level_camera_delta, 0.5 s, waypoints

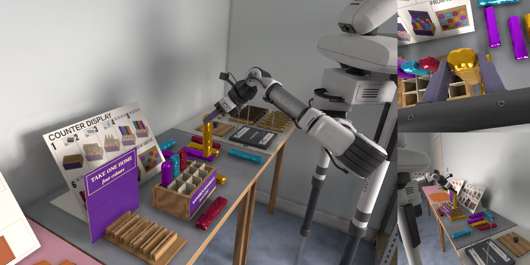R 51 364 952, -63 72 29, 45 3 89, 38. Base. Camera 633, 1 40 91, 100 -3 0

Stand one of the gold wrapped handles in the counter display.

R472499460516500525497 B500500500
